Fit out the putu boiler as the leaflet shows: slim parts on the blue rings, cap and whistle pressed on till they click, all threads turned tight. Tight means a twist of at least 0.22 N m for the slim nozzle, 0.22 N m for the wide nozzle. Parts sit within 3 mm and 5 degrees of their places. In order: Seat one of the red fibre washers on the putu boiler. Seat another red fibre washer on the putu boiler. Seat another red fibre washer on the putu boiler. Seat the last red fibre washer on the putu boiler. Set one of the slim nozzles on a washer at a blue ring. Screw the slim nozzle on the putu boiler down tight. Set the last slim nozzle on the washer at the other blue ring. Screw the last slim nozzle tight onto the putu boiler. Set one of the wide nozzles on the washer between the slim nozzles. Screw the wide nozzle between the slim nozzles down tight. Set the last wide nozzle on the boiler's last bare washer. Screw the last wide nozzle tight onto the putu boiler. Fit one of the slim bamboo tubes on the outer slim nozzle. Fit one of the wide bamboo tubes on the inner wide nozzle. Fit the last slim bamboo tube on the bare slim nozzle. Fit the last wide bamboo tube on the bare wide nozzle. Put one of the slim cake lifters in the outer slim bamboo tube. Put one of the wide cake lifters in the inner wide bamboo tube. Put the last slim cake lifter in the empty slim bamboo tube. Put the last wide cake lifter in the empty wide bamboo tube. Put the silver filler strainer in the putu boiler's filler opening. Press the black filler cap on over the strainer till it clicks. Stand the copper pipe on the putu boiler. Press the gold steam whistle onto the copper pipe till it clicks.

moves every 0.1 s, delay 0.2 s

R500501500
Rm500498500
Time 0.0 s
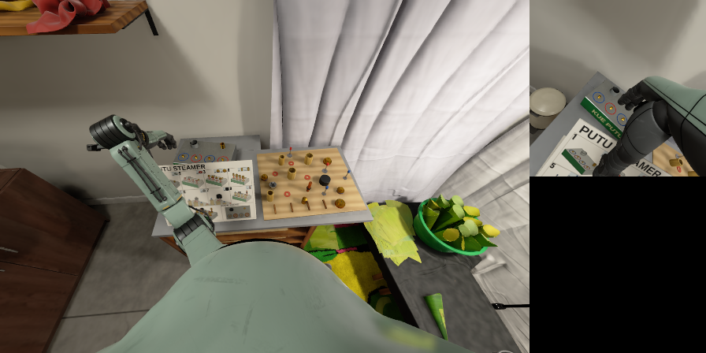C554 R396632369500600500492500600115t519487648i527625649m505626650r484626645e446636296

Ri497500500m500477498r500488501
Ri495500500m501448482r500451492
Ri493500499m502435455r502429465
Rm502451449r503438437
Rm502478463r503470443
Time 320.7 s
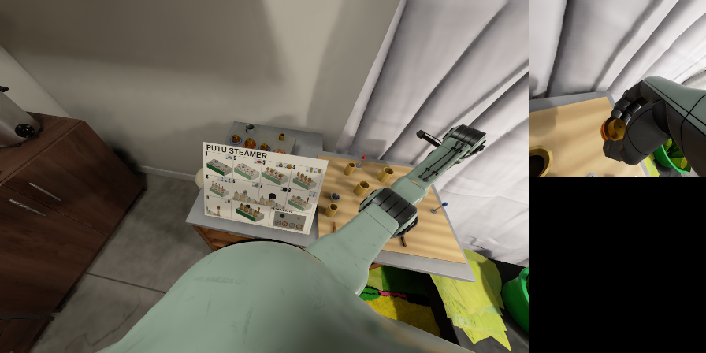C554 R668643369500600500588500548042t520525648i531585650m508586649r487551567e581604300

R505481503e491495501
R505482502e491496501
R504482502e490496501
R504480503e490495501
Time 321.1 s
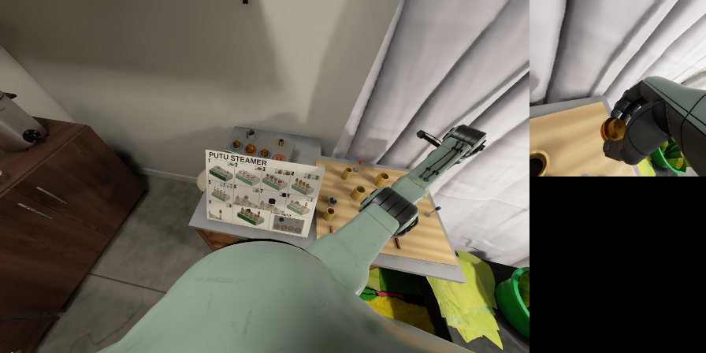C554 R668643369500600500588500548042t520525648i531585650m508586649r487551567e582605300

R505479504e491494501
R505481503e490496501
R505481503e490497501
R505481503e490497501
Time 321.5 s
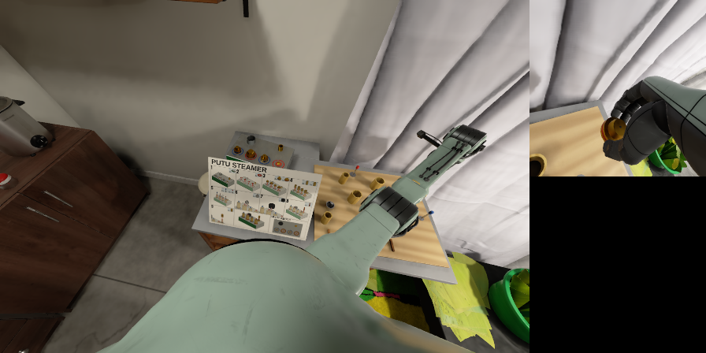C554 R669644369500600500588500548042t520525648i531585650m508586649r487551567e582603300

R505482503e490497501
R504481503e490497501
R505481503e489497501
R505481503e490497501
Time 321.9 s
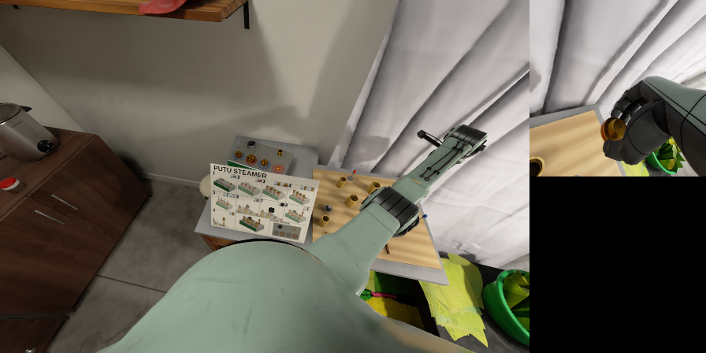C554 R669643369500600500588500548042t520525648i531585650m508586649r487551567e582603300

R505481503e490498501
R505482503e489499501
R505483503e489499501
R505482503e489498501
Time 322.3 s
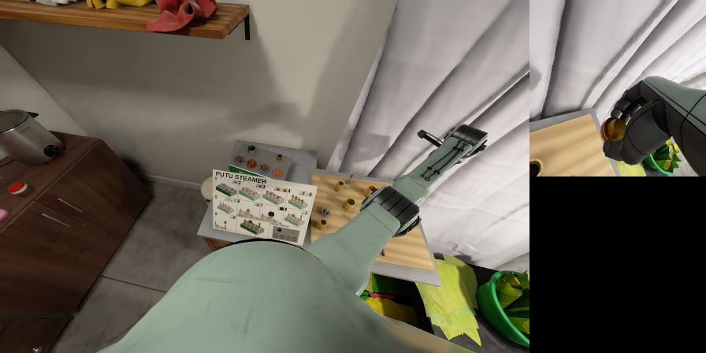C554 R669643369500600500588500548042t520525648i531585650m508586649r487551567e582604300

R505480503e489497501
R505481503e489497501
R505481503e489497501
R505482503e489498501
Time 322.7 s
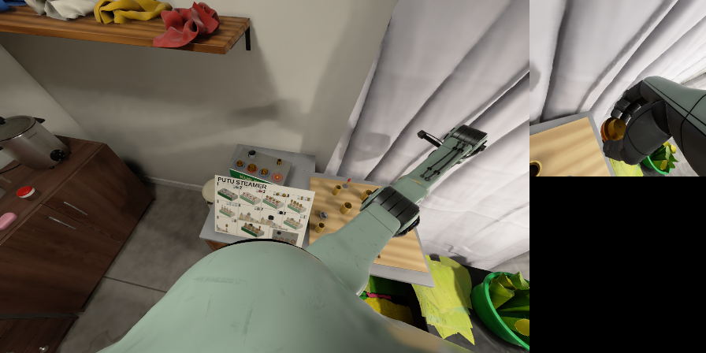C554 R669644369500600500588500548042t520525648i531585650m508586649r487551567e583604300

R505481504e489497501
R505481504499500501500e489497501
R505484503e489500501
R505486503e488503500
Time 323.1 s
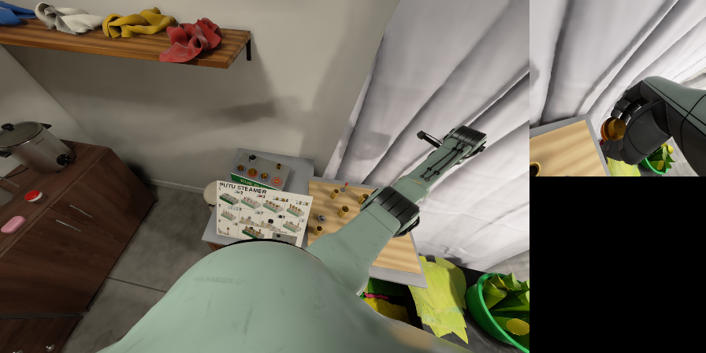C554 R669644369500600500588500548042t520525648i531585650m508586649r487551567e583602301

R505487503e488503500
R505487503e488502500
R505489503e488502500
R505492503e487503500
